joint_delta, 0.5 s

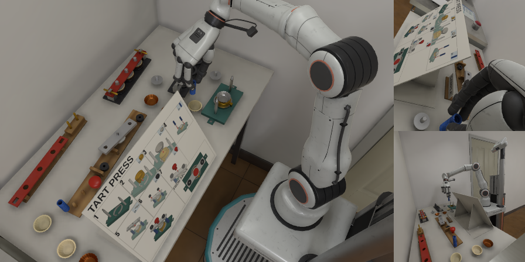R joints 29 11 96 8 102 -142, 531 -101 200, 3 5 -100, 28 96 5, 12, tips 22 50 176, 33 82 178, 9 84 177, -14 60 80, -31 59 72. Torso joints 455. Base. Camera 152 467 973, 29 -45 -84, -83 -56 2

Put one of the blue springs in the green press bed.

R591467573464526407488t500505499i499497499m500498499r500500500l501500500 B500500500
